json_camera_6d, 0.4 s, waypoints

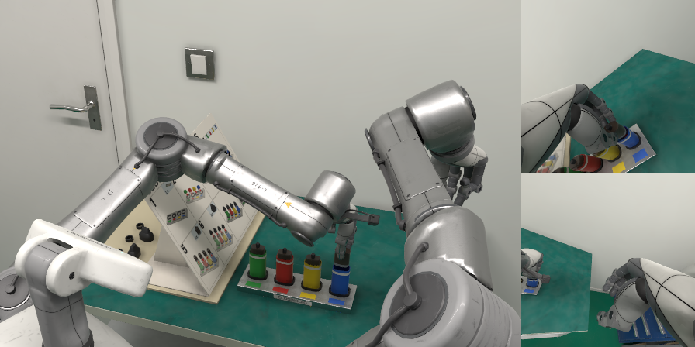R 308 50 1003, 0 87 50, 68 -37 64, 39, tips 14 23 134, 25 78 135, 6 78 135, -11 43 72. L 182 166 1335, 0 86 51, -31 48 -82, 16, tips 15 -32 134, 26 -64 136, 7 -64 135, -11 -47 60. Base. Camera 959, 0 -86 -50
{"right": {"position": [0.308, 0.050, 1.003], "rotation": [-0.736, -0.341, 0.585, 0.677, -0.368, 0.637], "gripper": 0.039, "thumb": [0.014, 0.023, 0.134], "index": [0.025, 0.078, 0.135], "middle": [0.006, 0.078, 0.135], "ring": [-0.011, 0.043, 0.072]}, "left": {"position": [0.182, 0.166, 1.335], "rotation": [0.951, 0.160, -0.265, -0.309, 0.484, -0.819], "gripper": 0.016, "thumb": [0.015, -0.032, 0.134], "index": [0.026, -0.064, 0.136], "middle": [0.007, -0.064, 0.135], "ring": [-0.011, -0.047, 0.060]}, "base": [0.000, 0.000, 0.000]}

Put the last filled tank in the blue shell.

{"right": {"position": [0.307, 0.050, 1.004], "rotation": [-0.736, -0.340, 0.586, 0.677, -0.367, 0.637], "gripper": 0.039, "thumb": [0.014, 0.023, 0.134], "index": [0.025, 0.078, 0.135], "middle": [0.006, 0.078, 0.135], "ring": [-0.011, 0.043, 0.072]}, "left": {"position": [0.182, 0.178, 1.346], "rotation": [0.955, 0.137, -0.261, -0.295, 0.432, -0.852], "gripper": 0.002, "thumb": [0.014, -0.046, 0.130], "index": [0.025, -0.057, 0.134], "middle": [0.006, -0.058, 0.132], "ring": [-0.011, -0.046, 0.060]}, "base": [0.000, 0.000, 0.000]}
